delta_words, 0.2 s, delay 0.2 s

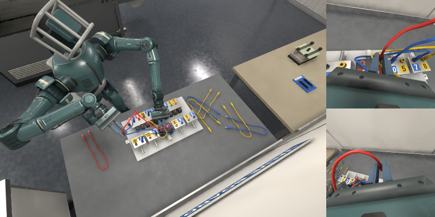R -173 726 283, 70 45 -55, -63 1 -78, 11. L 11 968 406, 16 57 -81, -98 0 -20, 11. Base. Camera 1955, 1 87 50, 100 -1 0

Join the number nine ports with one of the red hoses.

R right 0 close 11 L right 6 up 2 away 7 close 11 B500500500
